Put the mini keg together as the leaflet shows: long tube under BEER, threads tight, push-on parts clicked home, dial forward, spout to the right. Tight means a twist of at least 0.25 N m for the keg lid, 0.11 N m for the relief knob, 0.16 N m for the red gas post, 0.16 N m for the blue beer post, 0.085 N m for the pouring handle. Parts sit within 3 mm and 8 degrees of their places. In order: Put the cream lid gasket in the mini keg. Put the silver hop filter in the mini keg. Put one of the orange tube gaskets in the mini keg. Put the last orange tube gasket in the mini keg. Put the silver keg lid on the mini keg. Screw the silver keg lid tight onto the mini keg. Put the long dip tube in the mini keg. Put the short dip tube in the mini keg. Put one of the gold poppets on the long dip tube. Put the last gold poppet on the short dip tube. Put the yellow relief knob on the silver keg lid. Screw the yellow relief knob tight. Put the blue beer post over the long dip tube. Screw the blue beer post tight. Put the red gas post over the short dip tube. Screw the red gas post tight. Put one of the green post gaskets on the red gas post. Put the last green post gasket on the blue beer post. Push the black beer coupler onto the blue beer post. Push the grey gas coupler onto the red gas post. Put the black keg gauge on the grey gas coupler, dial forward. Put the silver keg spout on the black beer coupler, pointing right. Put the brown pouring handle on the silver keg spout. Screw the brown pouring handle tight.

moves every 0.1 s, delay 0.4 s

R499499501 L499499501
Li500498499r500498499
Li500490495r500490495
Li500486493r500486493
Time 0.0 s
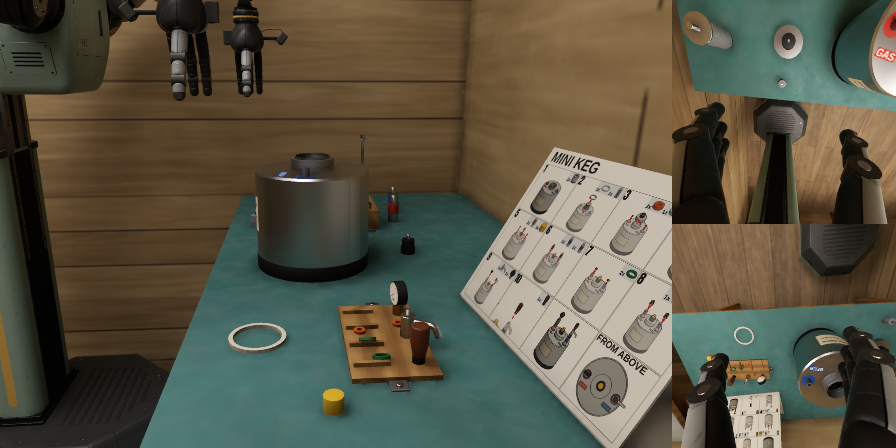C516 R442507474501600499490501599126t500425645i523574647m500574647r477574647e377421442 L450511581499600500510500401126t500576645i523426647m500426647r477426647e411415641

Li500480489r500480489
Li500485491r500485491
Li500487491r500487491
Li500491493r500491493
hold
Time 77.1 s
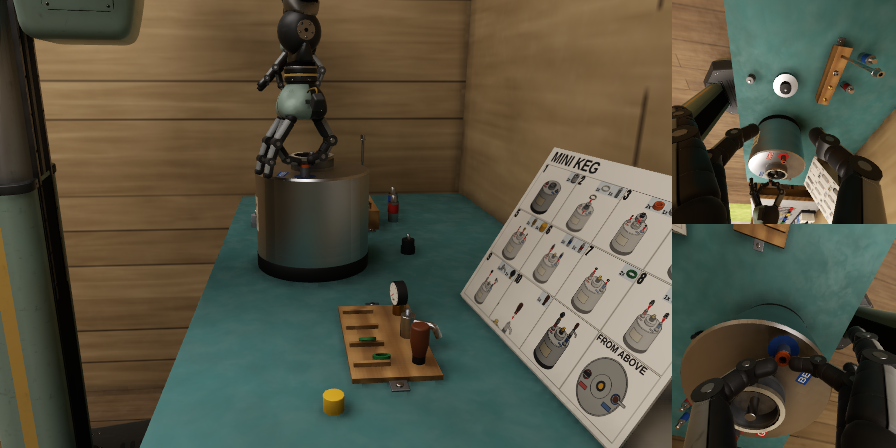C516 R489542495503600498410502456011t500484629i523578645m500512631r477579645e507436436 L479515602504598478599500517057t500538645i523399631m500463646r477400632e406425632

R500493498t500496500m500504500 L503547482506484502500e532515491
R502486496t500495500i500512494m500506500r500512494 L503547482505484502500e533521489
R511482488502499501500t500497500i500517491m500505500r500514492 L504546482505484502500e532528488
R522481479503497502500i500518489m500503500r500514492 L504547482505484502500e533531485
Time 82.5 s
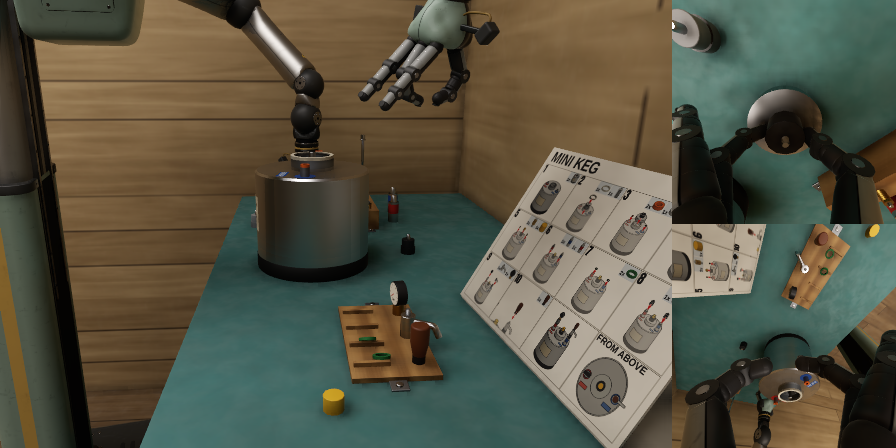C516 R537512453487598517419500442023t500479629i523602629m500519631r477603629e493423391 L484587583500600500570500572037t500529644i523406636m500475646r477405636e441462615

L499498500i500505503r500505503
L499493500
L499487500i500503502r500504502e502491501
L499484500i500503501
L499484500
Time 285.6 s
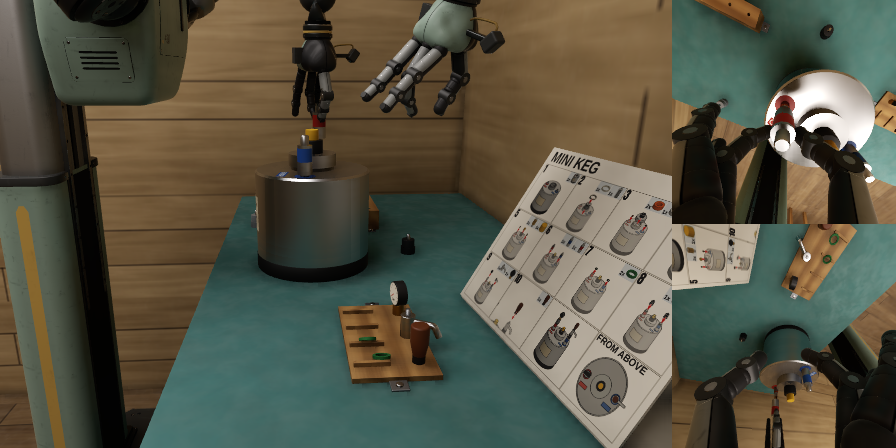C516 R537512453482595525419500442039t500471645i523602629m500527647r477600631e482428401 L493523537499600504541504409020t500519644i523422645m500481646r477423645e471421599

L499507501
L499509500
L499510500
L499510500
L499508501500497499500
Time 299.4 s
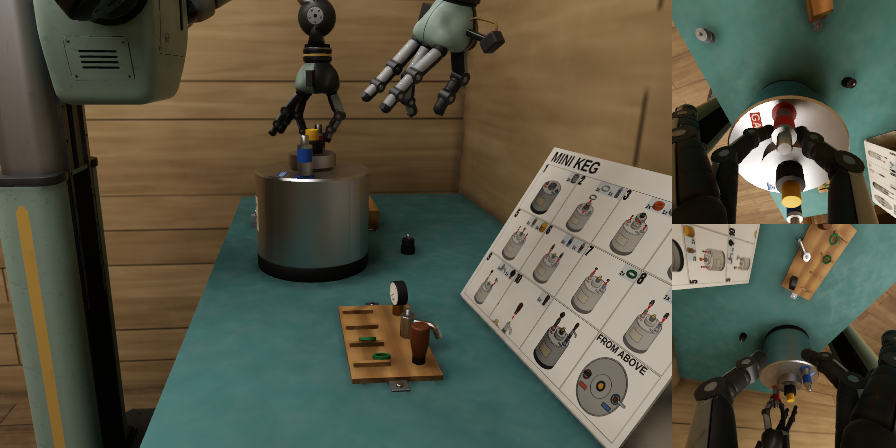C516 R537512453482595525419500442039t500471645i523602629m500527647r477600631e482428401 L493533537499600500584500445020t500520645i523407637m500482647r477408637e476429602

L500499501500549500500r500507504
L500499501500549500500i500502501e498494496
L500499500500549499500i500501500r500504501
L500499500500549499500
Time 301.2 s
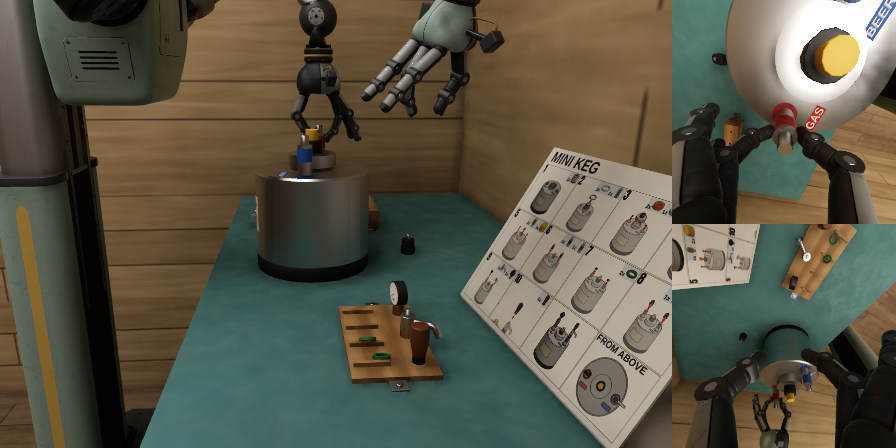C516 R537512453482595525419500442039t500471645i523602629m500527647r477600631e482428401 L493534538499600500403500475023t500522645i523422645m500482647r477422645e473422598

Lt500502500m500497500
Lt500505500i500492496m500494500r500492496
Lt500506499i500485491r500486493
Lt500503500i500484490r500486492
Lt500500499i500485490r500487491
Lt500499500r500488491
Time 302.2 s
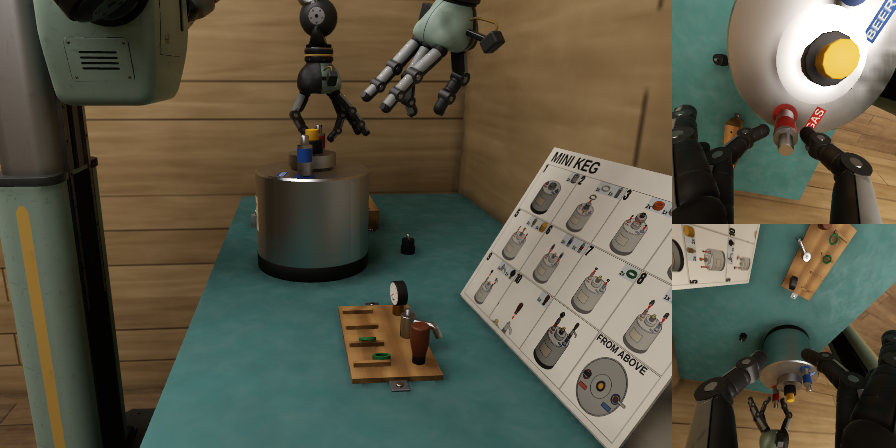C516 R537512453482595525419500442039t500471645i523602629m500527647r477600631e482428401 L493533537500600500403500474034t500527645i523400631m500475647r477401633e473422598

L498500501499451500500
L499500500499451500500i500498498e502505503
L499499501500452500500
L499499500500451500500
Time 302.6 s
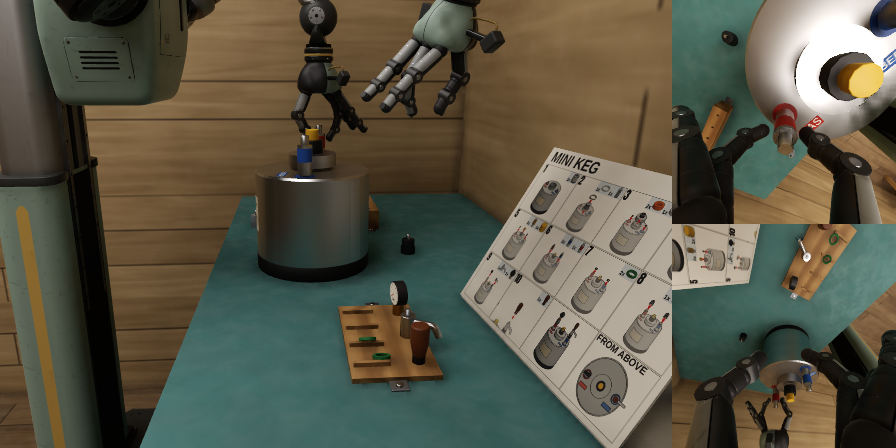C516 R537512453482595525419500442039t500471645i523602629m500527647r477600631e482428401 L493533537500600500434500425034t500527645i523399630m500475647r477398629e474424599

L498500500500451500500
L498500501500452500500e502505501
L498499500500451500500
L499499500500451500500
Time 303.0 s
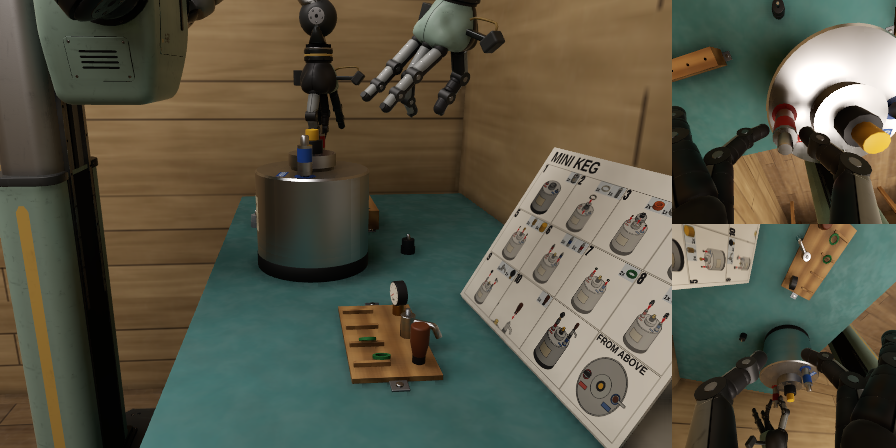C516 R537512453482595525419500442039t500471645i523602629m500527647r477600631e482428401 L493533538500600500493499400034t500527645i523398629m500475647r477398629e474426601

L499499500500451500500
L499499500499452500500e501504502
L498500500499452500500
L498500500500452500500
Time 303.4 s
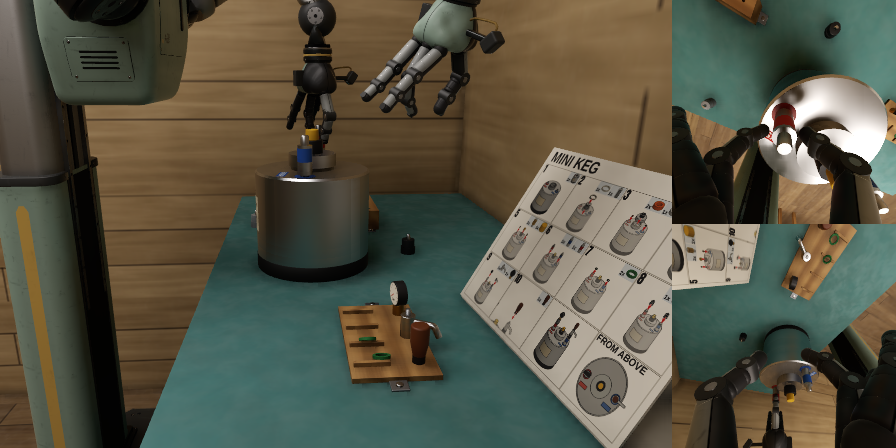C516 R537512453482595525419500442039t500471645i523602629m500527647r477600631e482428401 L493533538500600500563500422034t500527645i523398629m500475647r477398629e475429602

L499500500500451500500t500498500m500502500
L500499500500451500500t500495500m500506500e502504500
L499499500500455501500
L499499500500472500500t500495500m500506500
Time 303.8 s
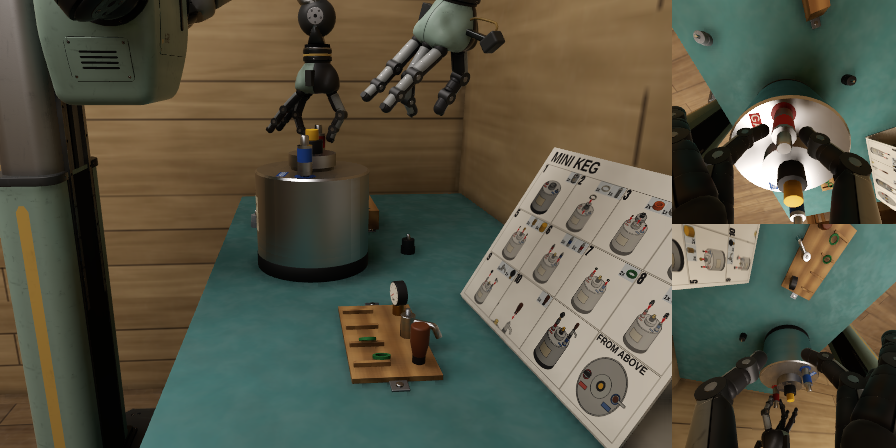C516 R537512453482595525419500442039t500471645i523602629m500527647r477600631e482428401 L493534537500600500599500485034t500527645i523398629m500475647r477398629e476431603

Lt500495500m500506500
Lt500499500m500503499
L499499500500503500500t500494498i500502502m500511496r500502502
L499500500500520500500t500489496i500506505m500519492r500505504
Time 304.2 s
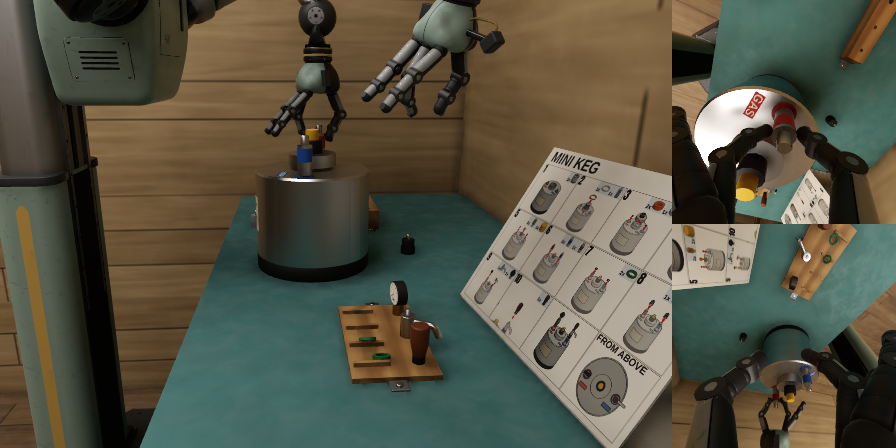C516 R537512453482595525419500442039t500471645i523602629m500527647r477600631e482428401 L493533537500600500589500545025t500523645i523398629m500480647r477398629e477433603

L499500501500540500500t500485494m500524489r500506505e499495499
L499499501500548500500i500506505m500522490r500506505
L499499501500549500500t500486495i500506505m500523490r500506505
L499499501500548499500i500506505r500507505e498495498
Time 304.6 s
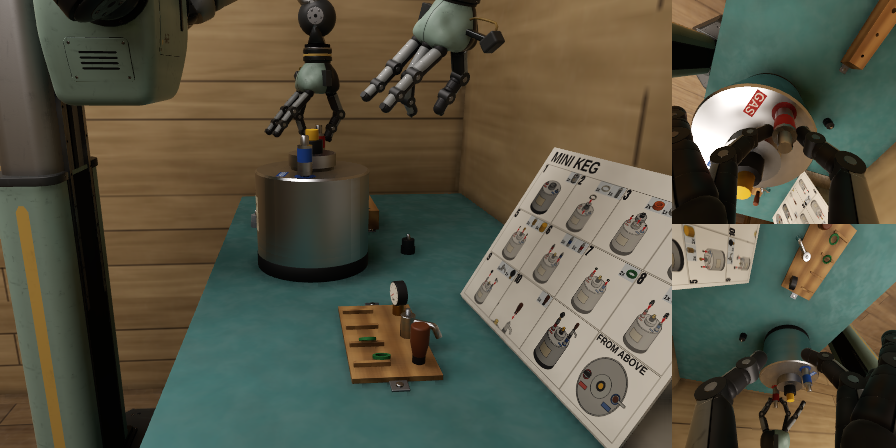C516 R537512453482595525419500442039t500471645i523602629m500527647r477600631e482428401 L493534537500600500597500526021t500521645i523401632m500482646r477401632e477433603

L499499501500549499500i500507505r500507505
L500499501500549500500r500507504
L500499501500549500500r500507504e499495497
L500499501500548499500i500502501r500507504
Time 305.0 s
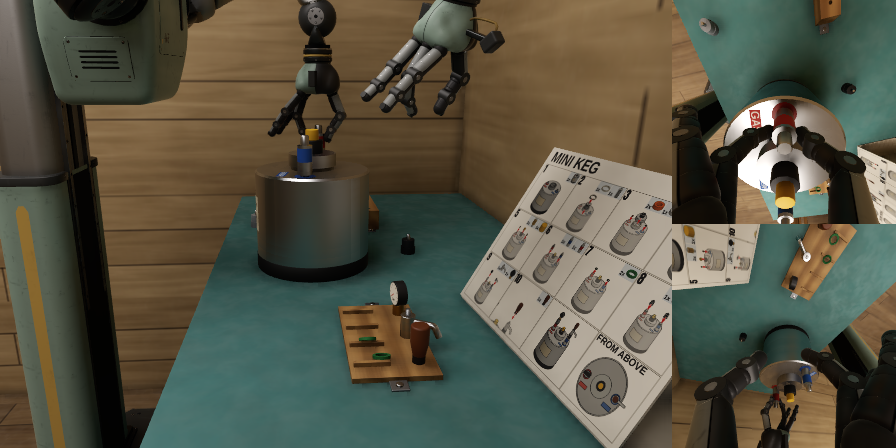C516 R537512453482595525419500442039t500471645i523602629m500527647r477600631e482428401 L493534537500600500592500462021t500520644i523406637m500482646r477407637e476430603

L500499501500549499500i500502501r500507504
L500499501500549499500i500503502r500506503e498494496
L501499500500549499500i500503502
L501499500500548500500
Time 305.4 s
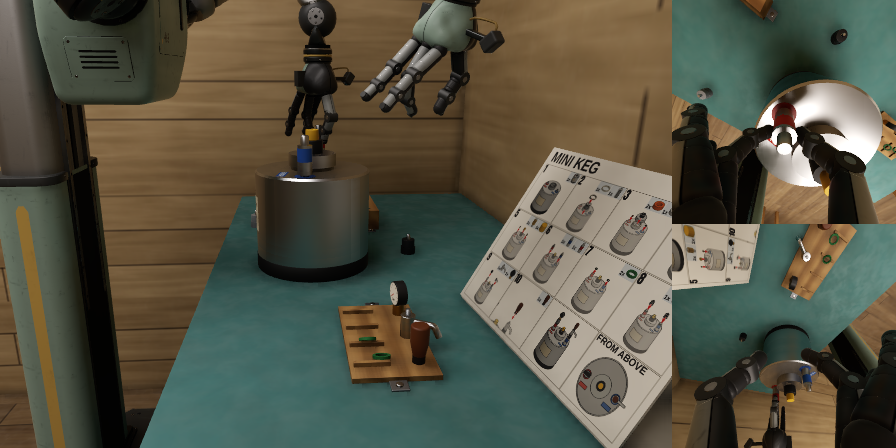C516 R537512453482595525419500442039t500471645i523602629m500527647r477600631e482428401 L493534538500600500542500409021t500520644i523412640m500482646r477415642e475428602

L501499500500549500500i500501500r500502501
L501499500500549499500e498494495
L501499499500548499500
L500499499500548499500i500503501m500522491
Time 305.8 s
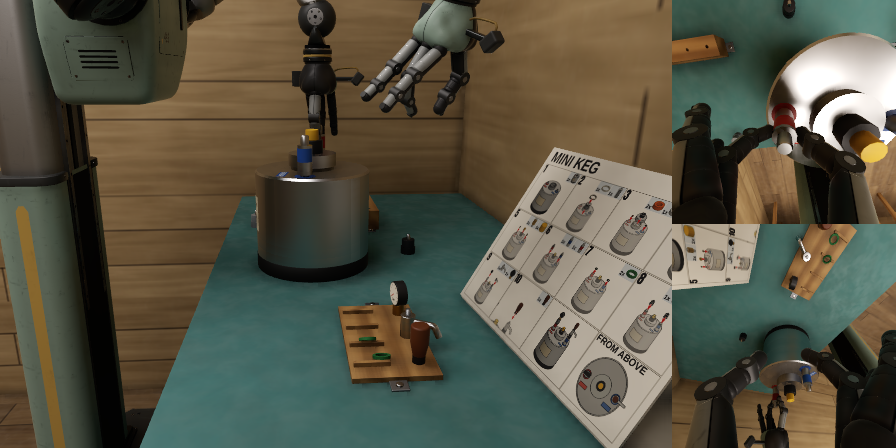C516 R537512453482595525419500442039t500471645i523602629m500527647r477600631e482428401 L493534538499600500469499405021t500520644i523415642m500482646r477421644e474426601

L500499499500546499500
L500499499500528500500i500505502
L500499499500509500500i500505502
hold
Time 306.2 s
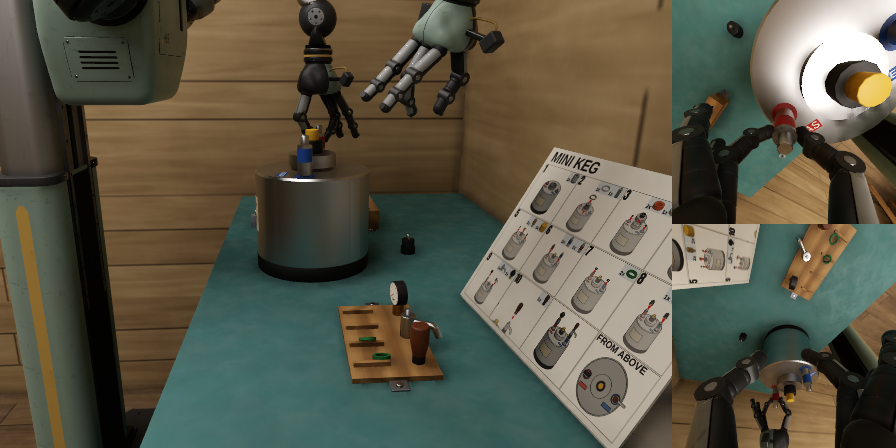C516 R537512453482595525419500442039t500471645i523602629m500527647r477600631e482428401 L493534538500600500413500451021t500521645i523416642m500482646r477422645e474423599

hold
Lt500492497i500499500m500511496
R499499500 Lt500501500m500501500
Lm500499500
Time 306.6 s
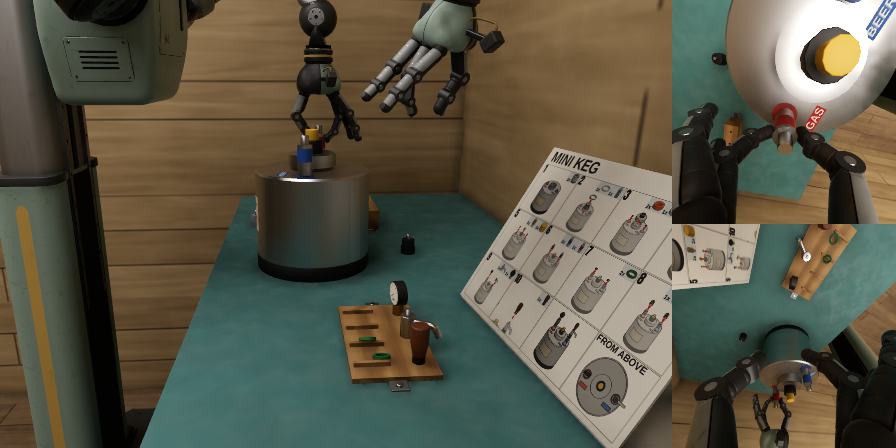C516 R537512453482595525419500442039t500471645i523602629m500527647r477600631e482428401 L493534538500600500403500475022t500522645i523421645m500482647r477422645e474423599

hold
Lt500500499m500499500
Lt500501500m500499500
Lt500504500m500496500
Lt500504500
hold
Lt500501500i500490495m500497500r500490495
L499499501500489500500i500486492r500485491e500499499
L498499501500469500500t500499500i500483489r500485491
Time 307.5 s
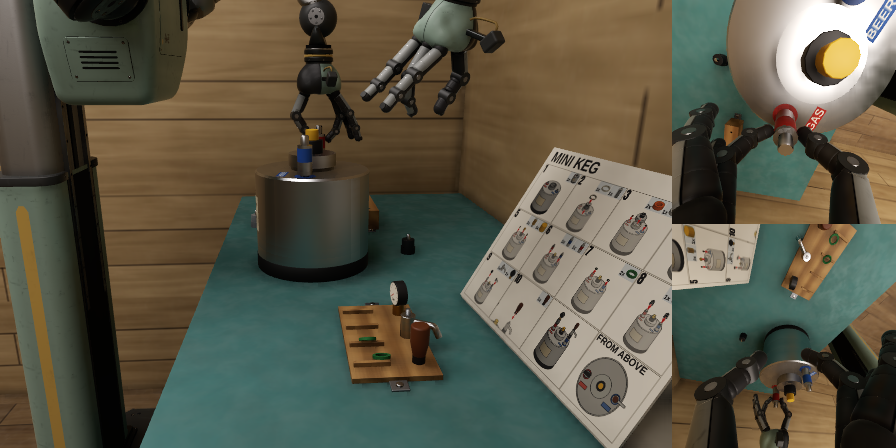C516 R537512453482595525419500442039t500471645i523602629m500527647r477600631e482428401 L493534537500600500403500475028t500525645i523421644m500479647r477422645e474423599

L498499501500456500500i500487490r500487491
L499500501499452500500i500490492r500489492
L499500500499451500500r500492494e502505502
L498499501500452500500r500495496
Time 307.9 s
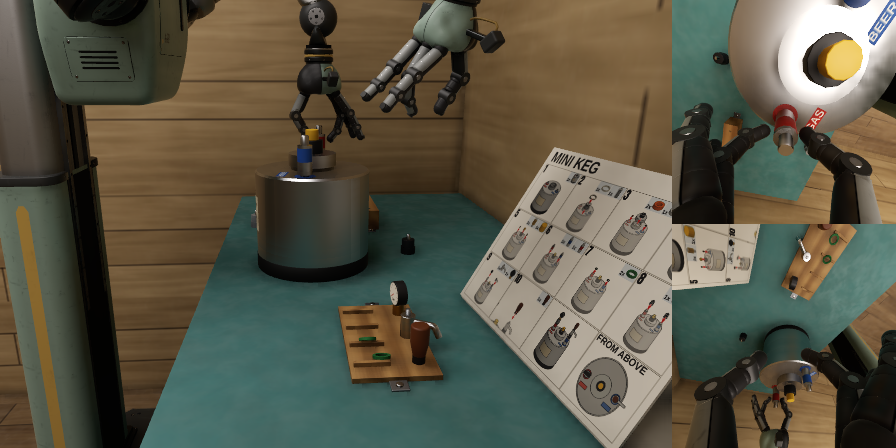C516 R537512453482595525419500442039t500471645i523602629m500527647r477600631e482428401 L493534537500600500408500462034t500527645i523410639m500476647r477412640e474423599

L498499500500452500500
L498500500500452500500i500499499r500499499
L499500500500451500500e503505502
L499499500499450500500
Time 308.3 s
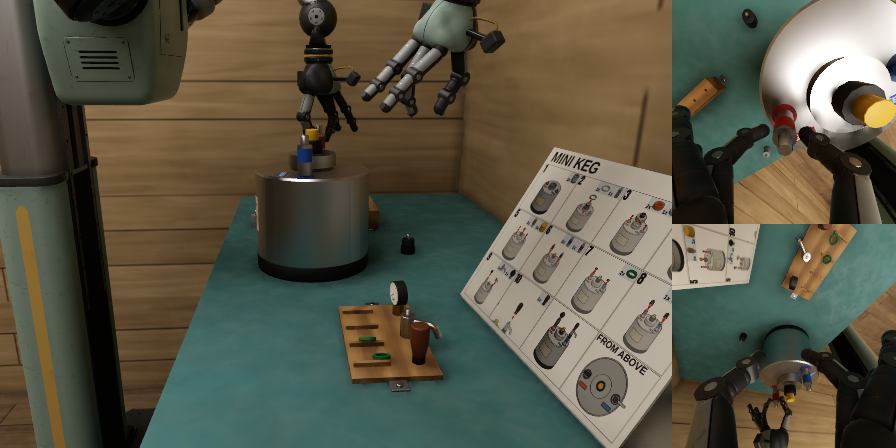C516 R537512453482595525419500442039t500471645i523602629m500527647r477600631e482428401 L493534538500600500457499410033t500526645i523399630m500475647r477399631e474425600

L499499500499451500500
L498500501500452500500e502505501
L498499500500452500500
L498499499500452500500
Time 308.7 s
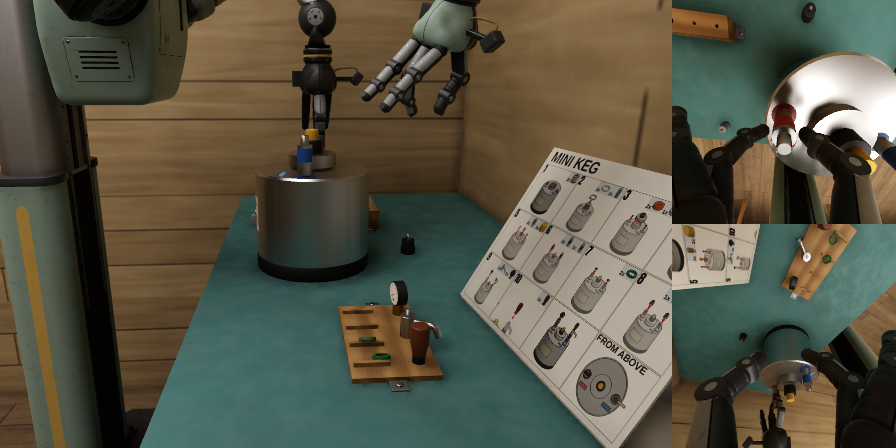C516 R537512453482595525419500442039t500471645i523602629m500527647r477600631e482428401 L493534537500600499539499408033t500526645i523398629m500475647r477399630e475428602

L499500500500451501500r500498498e503505501
L499500500499450501500
L499499500499452500500t500497500m500504500r500499499
L499499500500452500500t500495500m500505500
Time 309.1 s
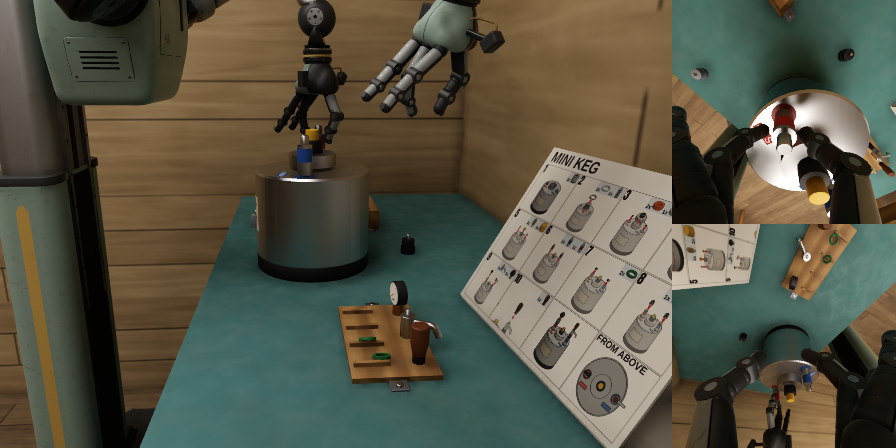C516 R537512453482595525419500442039t500471645i523602629m500527647r477600631e482428401 L493533537500600500587500450033t500526645i523398629m500475647r477399630e476430603

L499499500500462500500m500505500e502502499
L499499500500482500500t500495500m500505500r500498498
Lt500501500m500505500
Lt500496498i500501501m500508497r500499499
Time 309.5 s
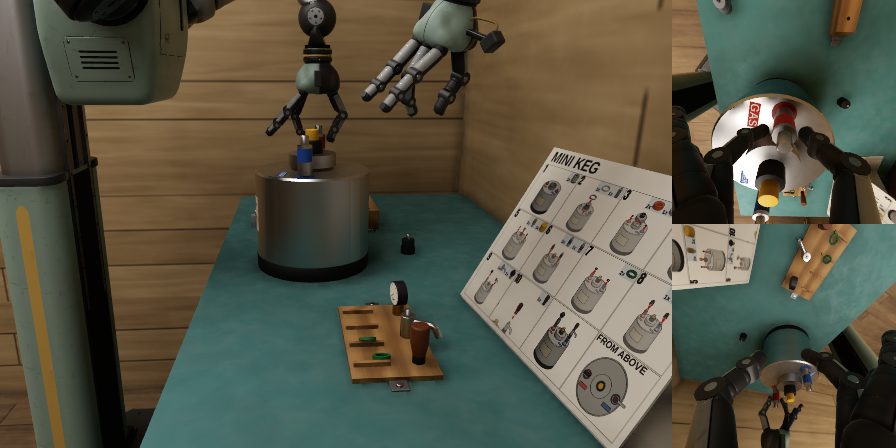C516 R537512453482595525419500442039t500471645i523602629m500527647r477600631e482428401 L493534537500600500595500531029t500524645i523398629m500478647r477399631e477433604

L499500501500511500500t500490496i500505505m500514494r500502501
L499500501500531500500t500486495i500506505m500519492r500505504
L499499501500544499500i500506505m500519492r500506505
L499499501500549499500t500486496i500506505m500520492r500505504e498494497
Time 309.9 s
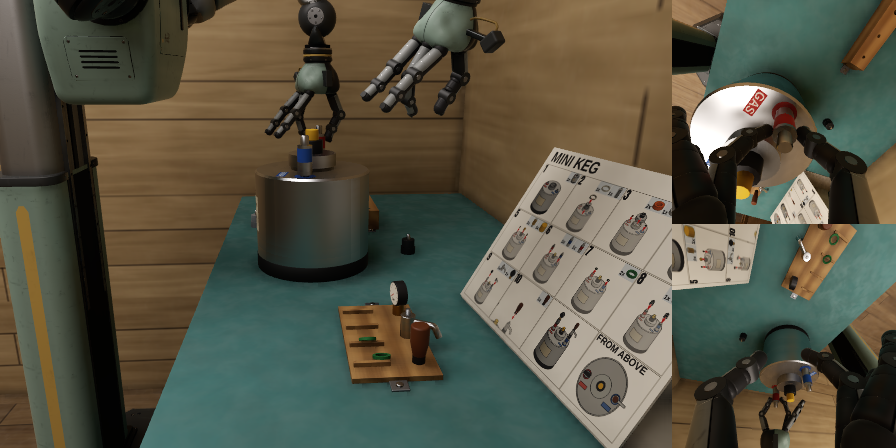C516 R537512453482595525419500442039t500471645i523602629m500527647r477600631e482428401 L493534537500600500589500546025t500523645i523398629m500480647r477400631e477433603

L499499501500549500500t500486495i500506505m500521491r500503502
L500499501501548500500i500507505r500503502
L500499501500548499500
L500499501500549499500m500522491r500503502e498494498
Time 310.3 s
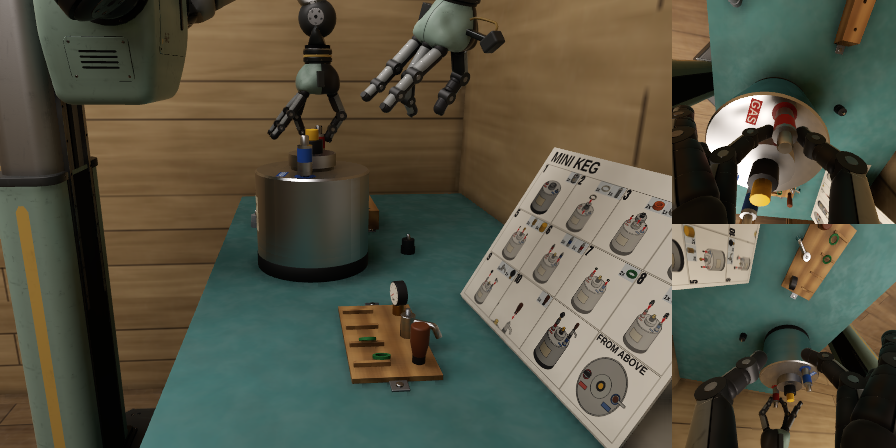C516 R537512453482595525419500442039t500471645i523602629m500527647r477600631e482428401 L493534537500600499600500498022t500521644i523404634m500482646r477407637e476431603

L500499501500549499500i500503502
L500499500500549500500i500504502
L501499500500548500500e499495496
L501499500500549499500
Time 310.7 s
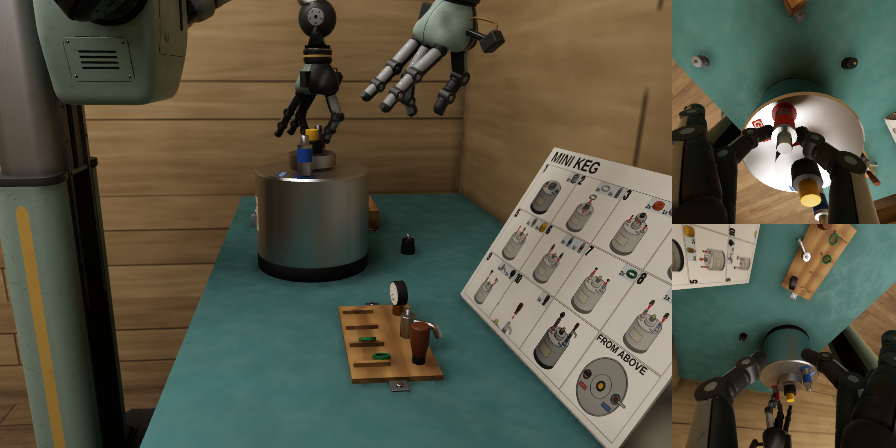C516 R537512453482595525419500442039t500471645i523602629m500527647r477600631e482428401 L493534537500600500572500431021t500521644i523411640m500482646r477410639e476429602

L501499500500549499500i500503502
L501499500500549499500i500504502e498493496
L501499500500549499500
L501499499500549499500
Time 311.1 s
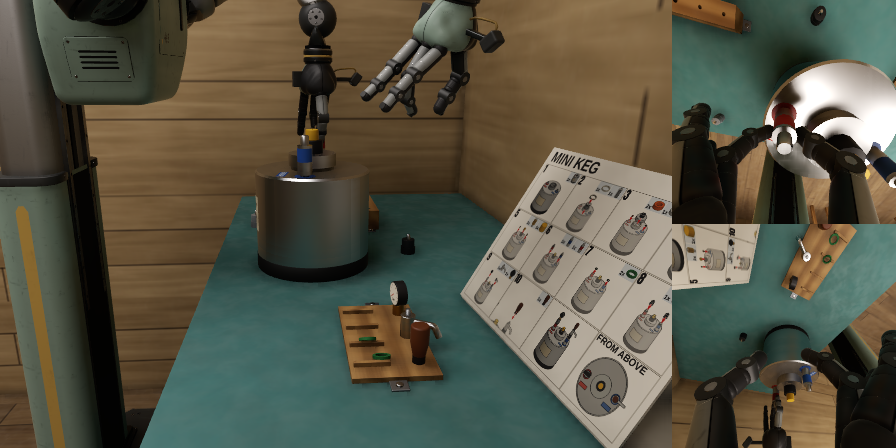C516 R537512453482595525419500442039t500471645i523602629m500527647r477600631e482428401 L493534538499600500506500400021t500521644i523415642m500482646r477413641e475427601

L501499499500548500500
L501499499500549500500i500502501m500521491e499493495
L500499499500538499500
L500499499500518499500
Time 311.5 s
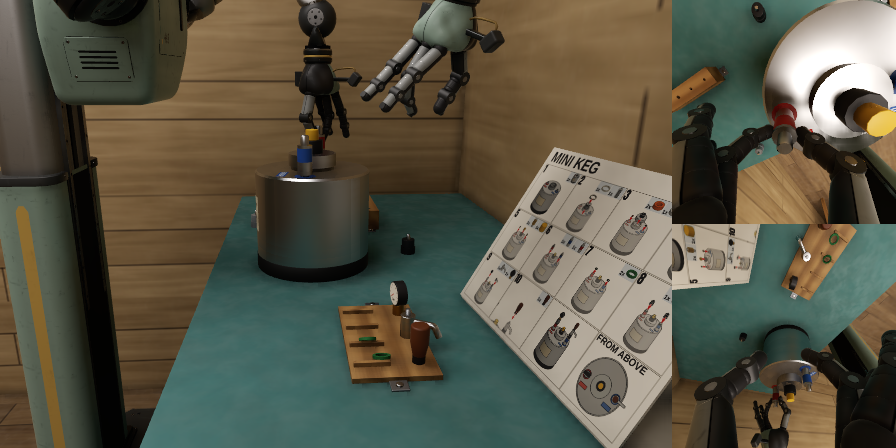C516 R537512453482595525419500442039t500471645i523602629m500527647r477600631e482428401 L493534538500600500429500429021t500521644i523419644m500482646r477413641e474424599

hold
hold
Lt500489497m500516494
Lt500496499m500505498
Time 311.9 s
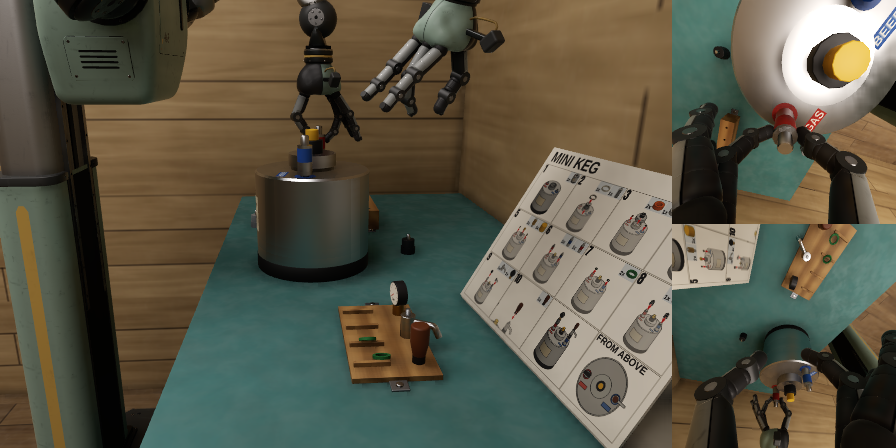C516 R537512453482595525419500442039t500471645i523602629m500527647r477600631e482428401 L493534538500600500403500475021t500521644i523421645m500482646r477413641e474422598

Lt500501500m500499500
hold
Lm500499500
Lt500501500m500499500
Lt500502500m500497500
Lt500503500
Lt500503499
hold
L498499500500496500500t500501500i500490495m500498500r500494496
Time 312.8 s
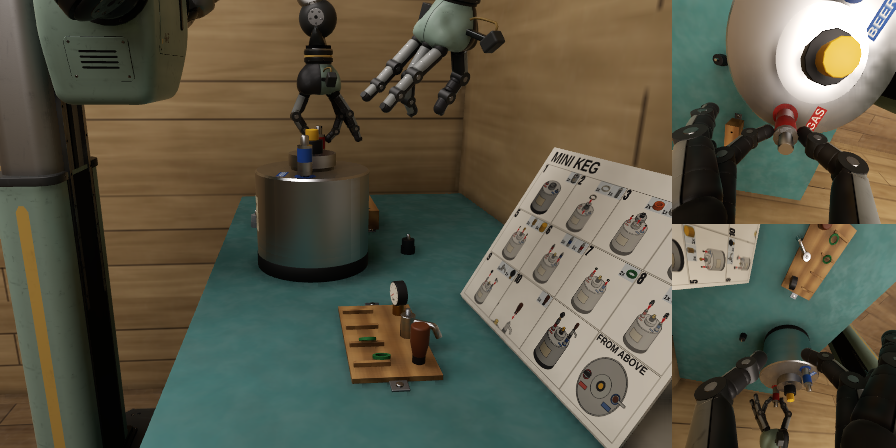C516 R537512453482595525419500442039t500471645i523602629m500527647r477600631e482428401 L493534537500600500403500475027t500524645i523421645m500480646r477413641e474422598

L498499501500479500500t500499500i500486492m500498500r500489492
L499499501499461500500t500499501i500487492m500498500
L499500501499453500500i500491494r500492493e502506504
L498500501500451500500i500491493m500499500
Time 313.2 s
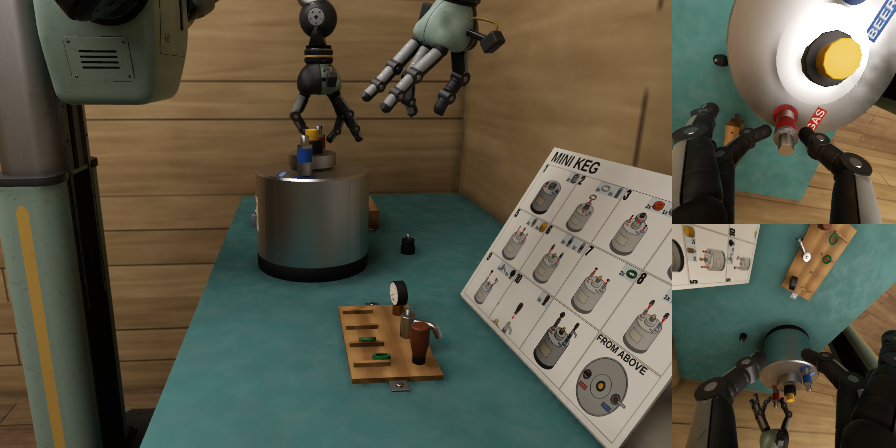C516 R537512453482595525419500442039t500471645i523602629m500527647r477600631e482428401 L493534537500600500403500474031t500527644i523421645m500478646r477413641e474422598

L498499501500451500500i500492494r500496496
L499499500499451500500r500496497
L498500500499452500500i500496496e502506502
L498500501500451501500i500497497
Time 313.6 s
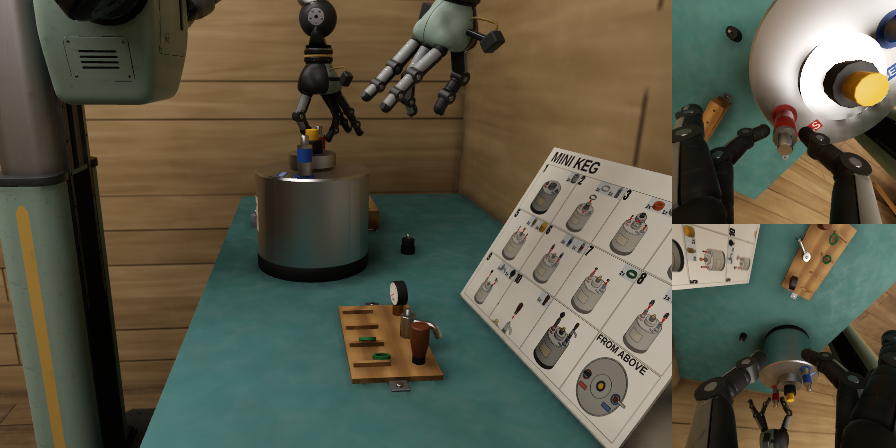C516 R537512453482595525419500442039t500471645i523602629m500527647r477600631e482428401 L493534537500600500441500420033t500526645i523404635m500476646r477403634e474424600

L498499501500451501500r500496496
L499499500500451500500r500496496e502505501
L499500500500451500500
L498500500500452500500r500497498
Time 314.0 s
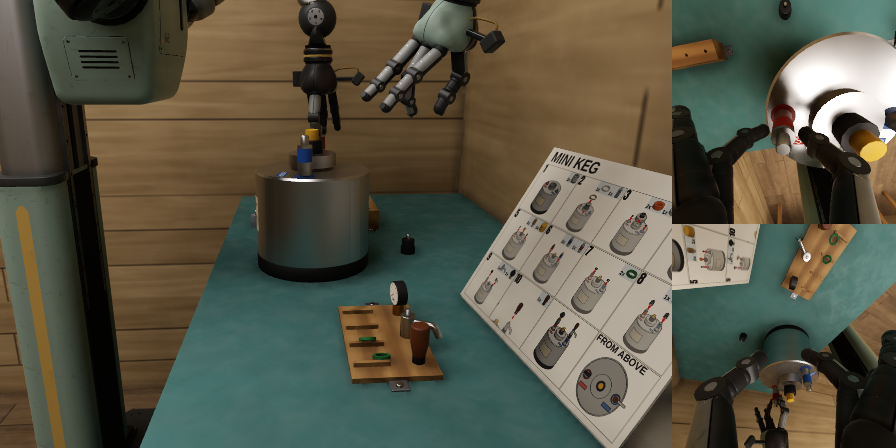C516 R537512453482595525419500442039t500471645i523602629m500527647r477600631e482428401 L493534538500600500512500401033t500526645i523399630m500475646r477401632e475427601

L498499500500451500500e503506501
L499499500500451500500r500496497
L499500500499451500500r500498498e501503501
L499500500499451500500t500498500m500501500
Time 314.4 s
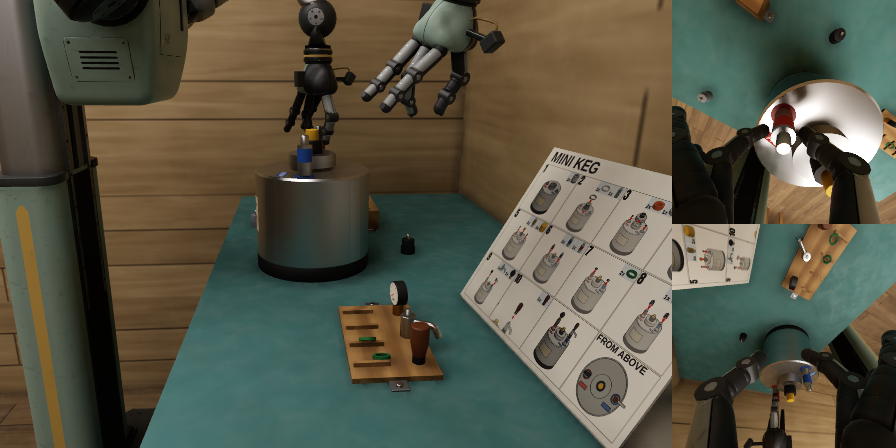C516 R537512453482595525419500442039t500471645i523602629m500527647r477600631e482428401 L493534537500600500576500435033t500526645i523398629m500475646r477401632e476430602

L499499500500451500500t500495500m500505500
L499499500500455500500t500495500
L499499500500472500500t500495500m500505500
L499499500500490500500t500500499m500505500
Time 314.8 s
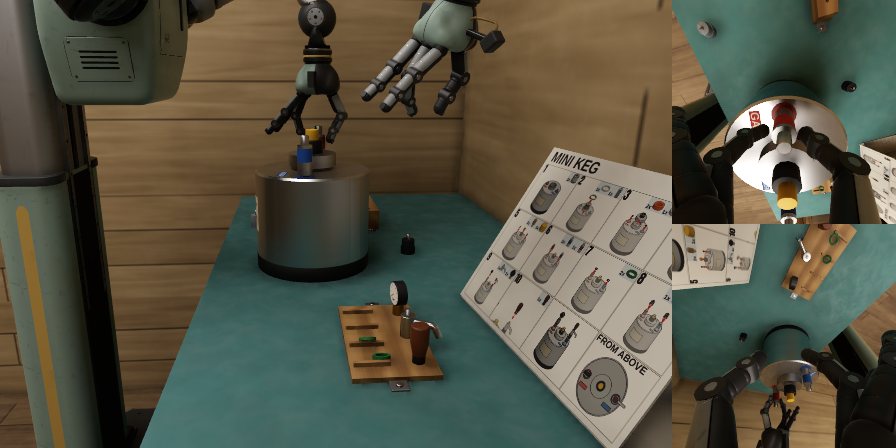C516 R537512453482595525419500442039t500471645i523602629m500527647r477600631e482428401 L493534537500600500600500495033t500526645i523398629m500475646r477398630e476431603

Lt500499500m500501500
L498500501500504500500t500490497i500502502m500514495r500499499
L499500501500523500500t500480492i500506505m500526487r500502501
L499500501500542500500t500473488m500535481r500505504e498493498
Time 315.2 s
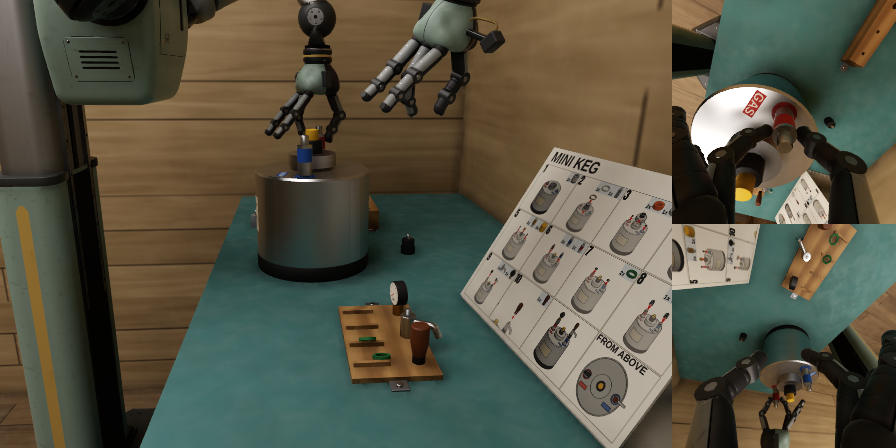C516 R537512453482595525419500442039t500471645i523602629m500527647r477600631e482428401 L493534537500600500589500546025t500523645i523398629m500480647r477400632e477433603

L499499501500550500500i500506505r500506505
L499499502500553499500i500506505r500505503
L499499502500554499500t500476489i500507505m500535481r500503502
L500499502501552499500i500507505r500502501e499494498
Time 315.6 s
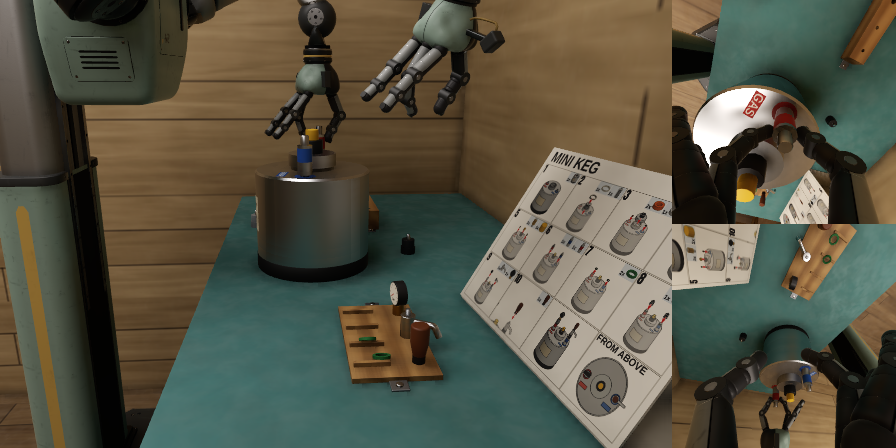C516 R537512453482595525419500442039t500471645i523602629m500527647r477600631e482428401 L493534537500600500599501515021t500520644i523402633m500482646r477405635e477432603

L500499502501552499500i500507504r500506503
L501499502500553499500i500507504e498493497
L501499502500553500500i500506504r500506503
L502499502500553499500i500506503r500506503
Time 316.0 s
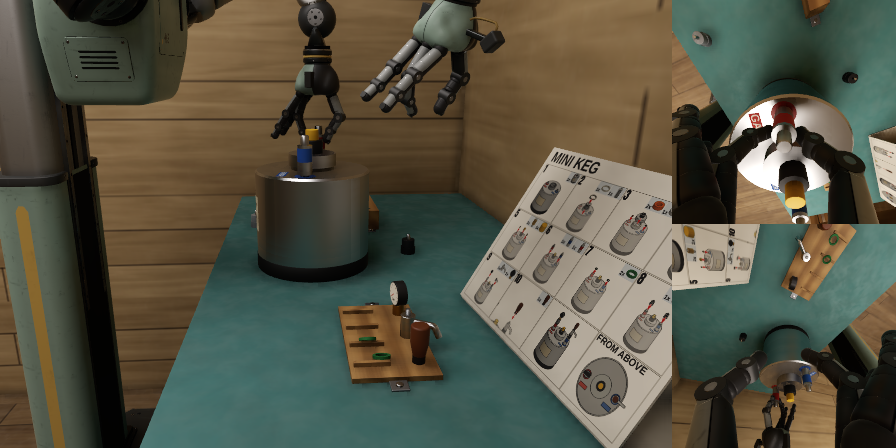C516 R537512453482595525419500442039t500471645i523602629m500527647r477600631e482428401 L493534537500600499585500447020t500520644i523408638m500482646r477410639e476430602

L502499501500553499500r500506503e498495497
L502498500500549499500
L503498500500530499500i500503501r500503501
L503499499499511499500
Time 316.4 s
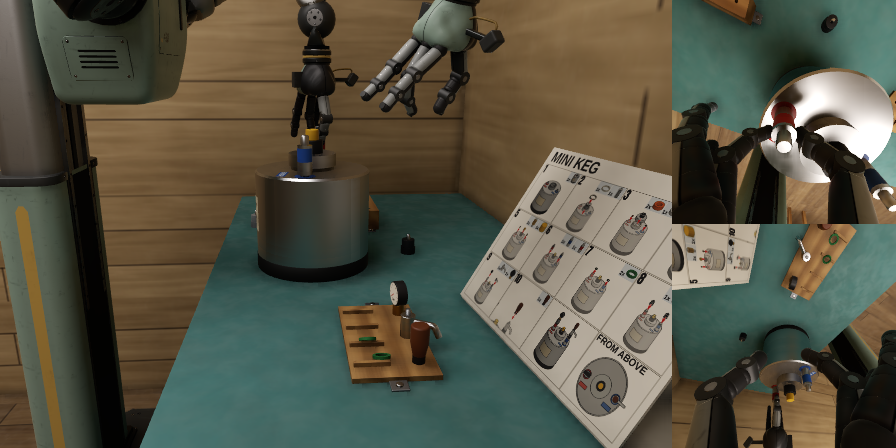C516 R537512453482595525419500442039t500471645i523602629m500527647r477600631e482428401 L492534537499600500521500402020t500520644i523415642m500482646r477416642e475428601

hold
hold
L501498499500515499500
L500499499500527499500e499495496
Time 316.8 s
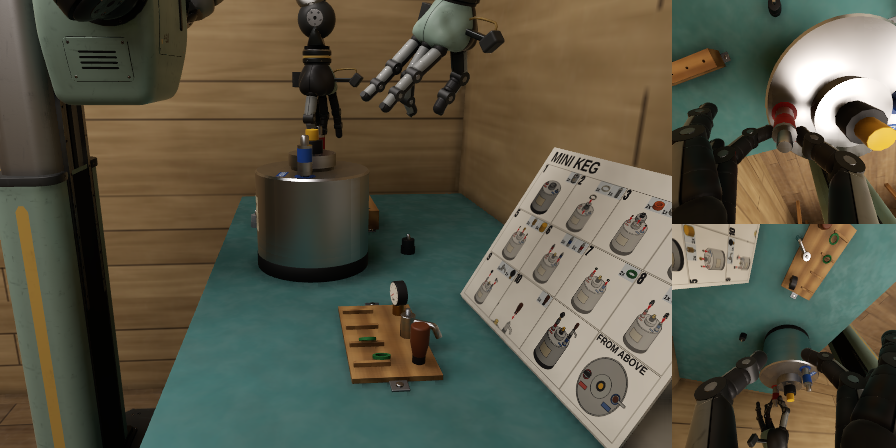C516 R537512453482595525419500442039t500471645i523602629m500527647r477600631e482428401 L493534538499600500466500406020t500520644i523421644m500482646r477422645e475426600

L499499499500520500500
hold
L499499500
hold
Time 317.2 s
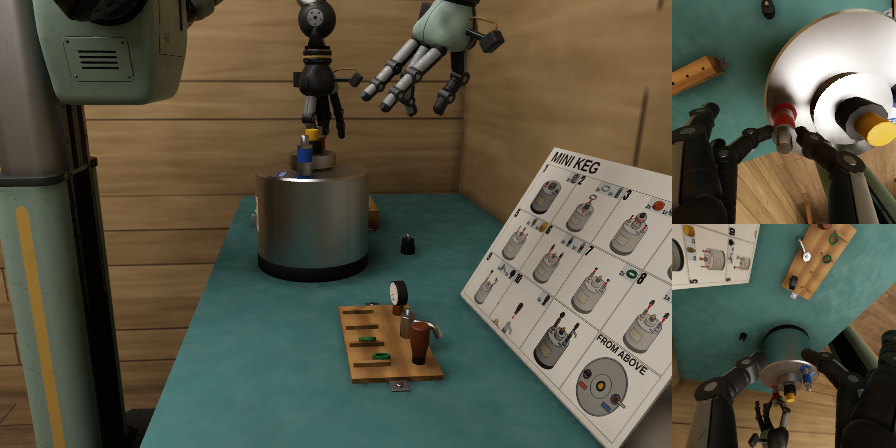C516 R537512453482595525419500442039t500471645i523602629m500527647r477600631e482428401 L493534537500600500447500415019t500520644i523421645m500483646r477422645e474425600

L499499500500503500500
L499499500500511500500
L499499499500517500500
L499499499500513500500
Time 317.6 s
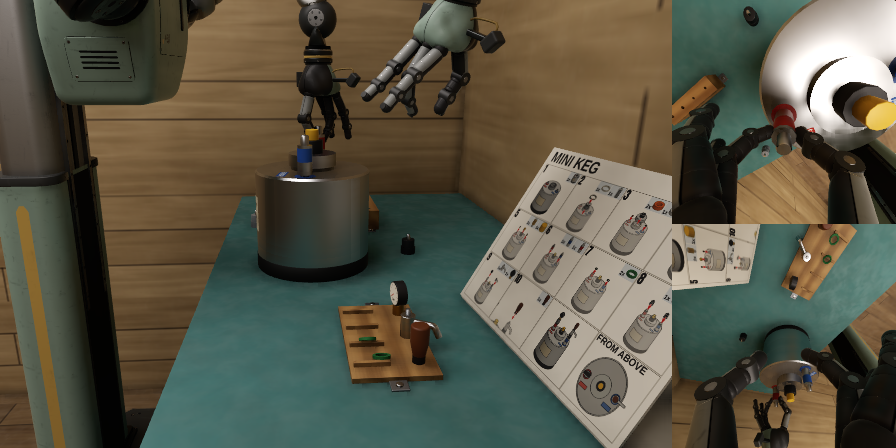C516 R537512453482595525419500442039t500471645i523602629m500527647r477600631e482428401 L493534537500600500443500418019t500519644i523421645m500482646r477422645e474425599

hold
hold
hold
Rt500493502m500506502
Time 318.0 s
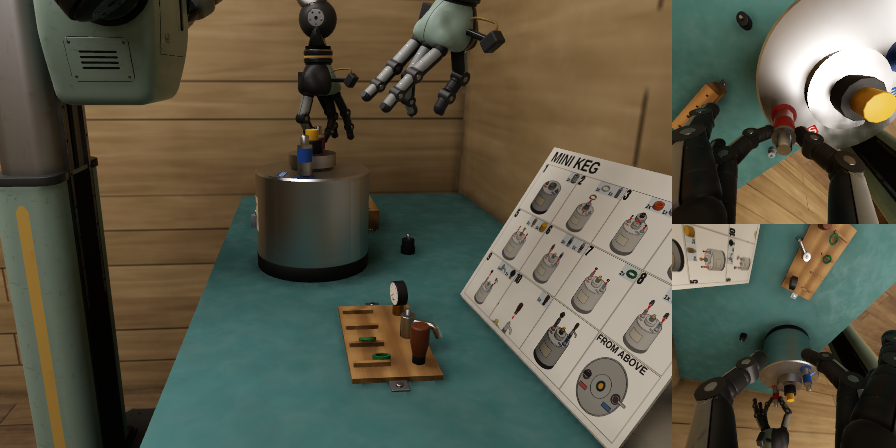C516 R537512453482595525419500442039t500471645i523602629m500527647r477600631e482428401 L493534537500600500430500429019t500519644i523421645m500482646r477422645e475424599

Rt500478505m500521504
Rt500462502m500533502
Rt500463499m500536499
Rt500470495m500528496
Rt500484496
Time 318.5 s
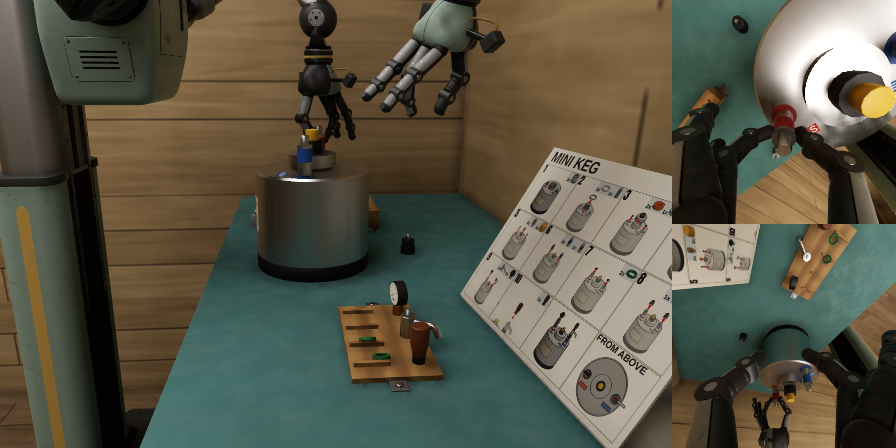C516 R537512453482595525419500442062t500460648i523602629m500540650r477600631e482428401 L493534537500600500430500429019t500519644i523421645m500482646r477422645e474424599

Rt500491497
Rm500503499
R498500500t500500499m500499499r500502498 Lt500482493m500527488
R496505498499502499500t500504500m500495500 Lt500494498m500510497
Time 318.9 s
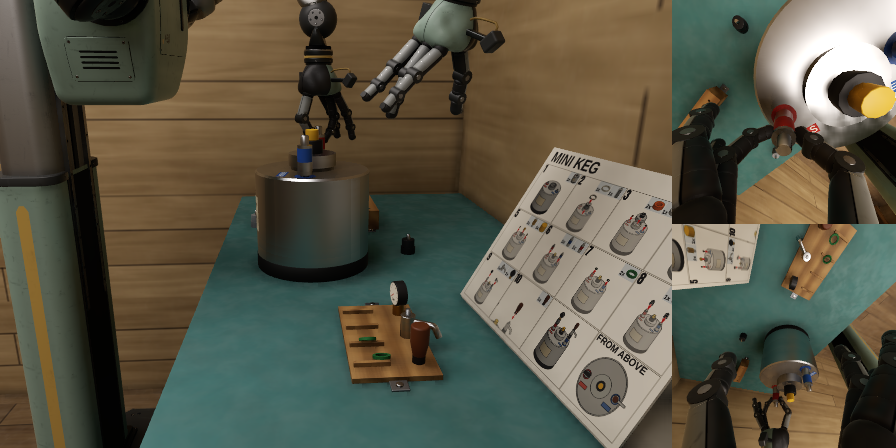C516 R537512453482595525419500442125t500428646i523602629m500571648r477600631e482428401 L493534537500600500430500429019t500519644i523421645m500482646r477422645e474424599

R493513494498504499500t500505500 Lt500501500m500500501
R489526489497508498500t500505500m500495500r500503497 Lm500499500
R486538485496512497500t500504500m500495500 L499499500t500501500
R484544482495514497500m500496500e493529473 Lt500501500m500500499
